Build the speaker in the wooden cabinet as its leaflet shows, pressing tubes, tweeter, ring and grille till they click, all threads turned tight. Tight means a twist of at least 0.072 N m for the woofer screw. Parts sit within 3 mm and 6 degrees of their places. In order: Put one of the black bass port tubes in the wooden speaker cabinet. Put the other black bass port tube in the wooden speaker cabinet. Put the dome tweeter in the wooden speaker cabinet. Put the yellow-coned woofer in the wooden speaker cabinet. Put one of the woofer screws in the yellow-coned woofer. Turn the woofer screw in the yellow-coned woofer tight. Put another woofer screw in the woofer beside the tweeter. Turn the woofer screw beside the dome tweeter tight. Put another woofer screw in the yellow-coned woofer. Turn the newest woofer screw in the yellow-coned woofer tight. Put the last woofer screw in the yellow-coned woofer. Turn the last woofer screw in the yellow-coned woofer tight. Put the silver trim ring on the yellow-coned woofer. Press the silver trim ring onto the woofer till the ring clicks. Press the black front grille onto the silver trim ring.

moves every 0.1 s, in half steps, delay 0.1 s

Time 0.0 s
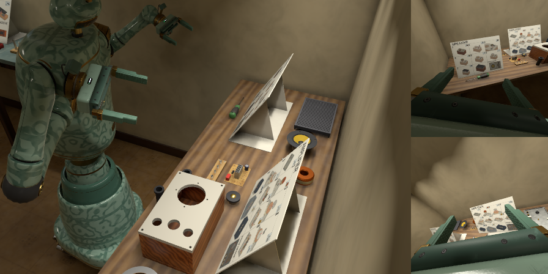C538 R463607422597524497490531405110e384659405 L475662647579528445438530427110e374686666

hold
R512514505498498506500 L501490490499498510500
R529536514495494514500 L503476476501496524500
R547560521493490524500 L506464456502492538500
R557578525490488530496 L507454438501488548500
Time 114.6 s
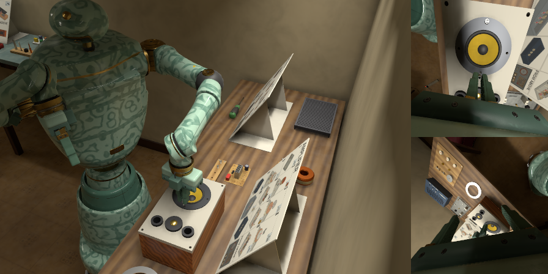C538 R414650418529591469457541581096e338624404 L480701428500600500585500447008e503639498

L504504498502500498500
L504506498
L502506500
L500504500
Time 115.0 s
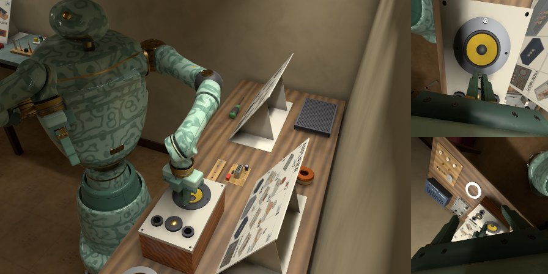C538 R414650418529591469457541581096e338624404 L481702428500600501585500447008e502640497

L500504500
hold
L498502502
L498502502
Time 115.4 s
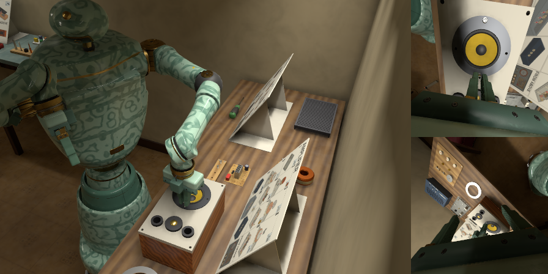C538 R414650418529591469457541581096e338624404 L481703428501600501585500447008e502640497

L500504502
L500508502
L500510502
L500508502
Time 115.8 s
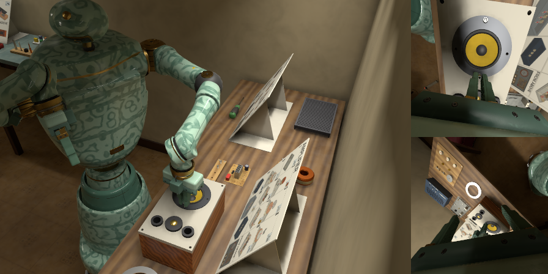C538 R414650418529591469457541581096e338624404 L481704428500600501585500447008e502641497

L500508502
L500508500
L500506500
hold
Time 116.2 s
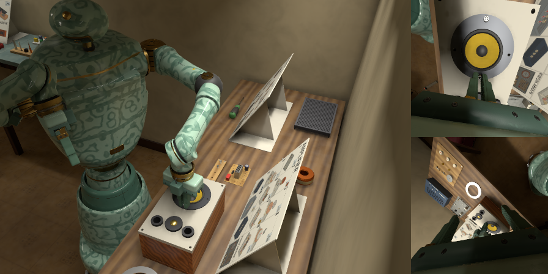C538 R414650419529591469457541581096e338624404 L481706428500600501585500447008e502642497

R500500500
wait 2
L500504500500548500500
L500502500502598500500
L500502500502614500500
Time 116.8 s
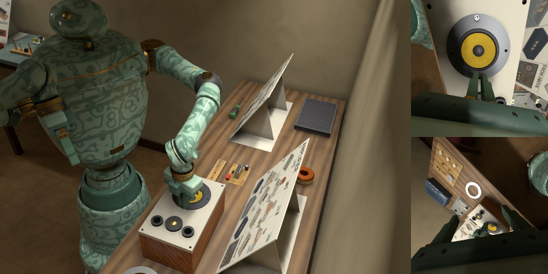C538 R414650419529591469457541581096e338624404 L481706428500600501561501421008e502641497

L500502500500614500500
L500502500498616500500
L500502500500616500500
L500502500500616500500
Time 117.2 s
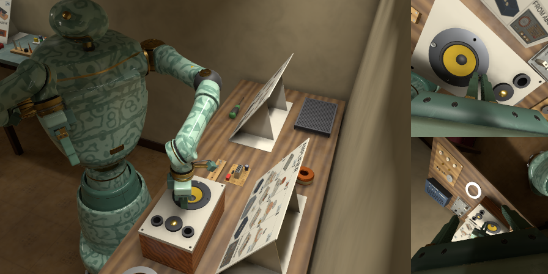C538 R414650419529591469457541581096e338624404 L481706428500600501479501402008e501638497

L500502500500616500500
L500502500500616500500
L500502500500614500500
L500502500500614500500
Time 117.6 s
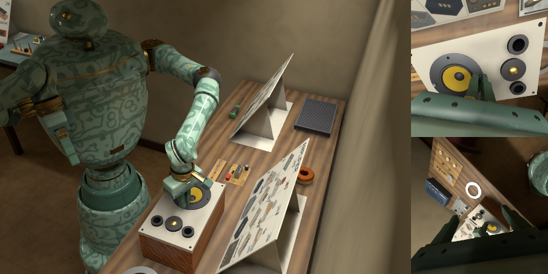C538 R414650419529591469457541581096e338624404 L481706428500600501412501453008e501636497

L500502500500616500500
L500502500500616500500
L500502500500616500500
L500502500500616500500
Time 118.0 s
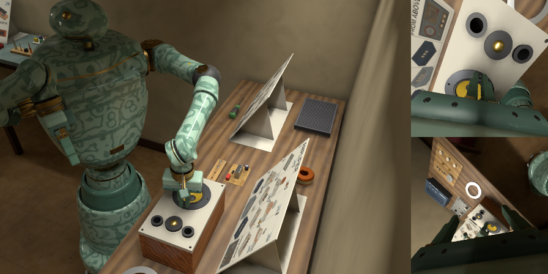C538 R414650418529591469457541581096e338624404 L481706428501600501407500538008e500634496

L500502500500616500500
L500502500500614500500
L500502500502614500500
L500502500502616500500
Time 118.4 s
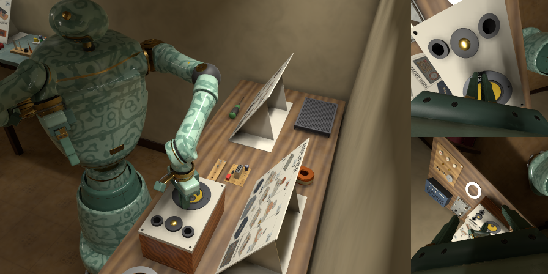C538 R414650419529591469457541581096e338624404 L481706428501600501469499595008e500633496

L500502500500616500500
L500502500500616500500
L500502500500616500500
L500502498500616500500
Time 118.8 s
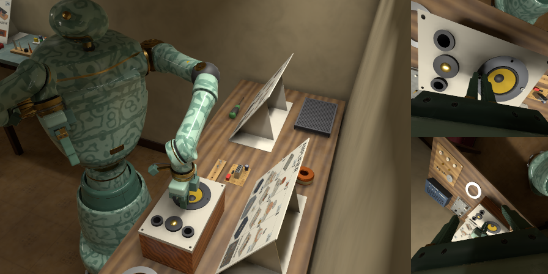C538 R414650418529591469457541581096e338624404 L481706428500600501553499585008e500632496

L500502498500608498500
L500502498500566498500
L500502498500516500510
L500502500500456500507
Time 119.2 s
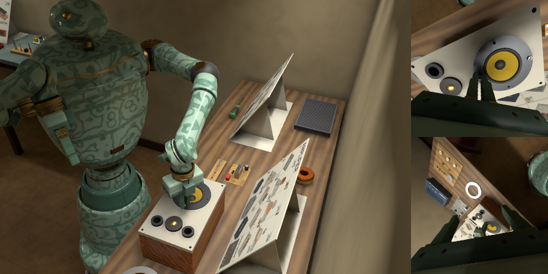C538 R414650419529591469457541581096e338624404 L481707428500600501587499549018e499631496

L500500502500406500500
L500498502500386500500
L500498502498384500500
L500500500498384500500
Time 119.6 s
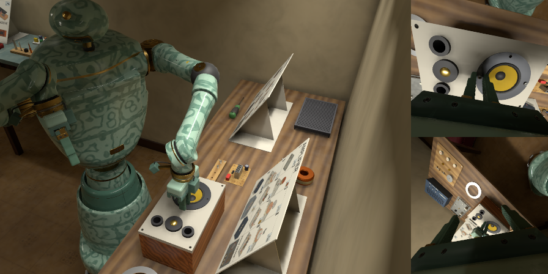C538 R414650418529591469457541581096e338624404 L481707428500600501526499596015e500632496

L500500500500382500500
L498498502500382500500
L498498502498384500500
L500500502498384500500
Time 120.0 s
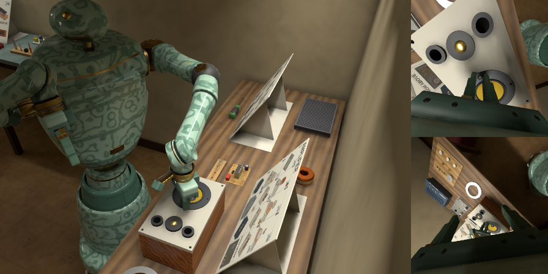C538 R414650418529591469457541581096e338624404 L481707428500600501441500581015e500633496

L500500502500384500500
L498500500500382500500
L498498500500382500500
L500498500500384500500
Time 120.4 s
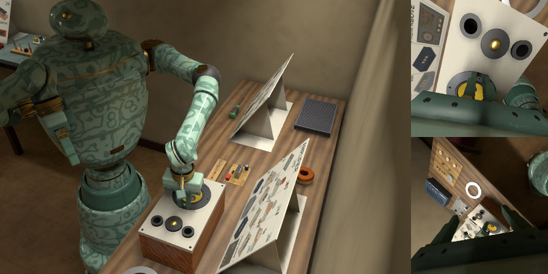C538 R414650418529591469457541581096e338624404 L481707428500600501400500504015e500634496

L500500502498384498500
L500500502498384498500
L500498500500384500500
L500500500500382500500
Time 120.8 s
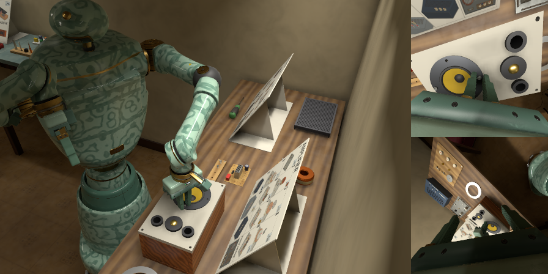C538 R414650418529591469457541581096e338624404 L481707428501600501434501425015e501636497

L500500502500382500500
L500500502498384500500
L500500502498384500500
L500500502500384500500e504520502
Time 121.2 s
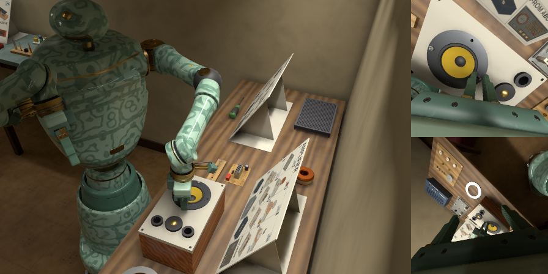C538 R414650418529591469457541581096e338624404 L481707428500600500517500401015e502638497

L500500500500384500500
L500500500500382500500
L498500502500382500500
L498500502500384498500
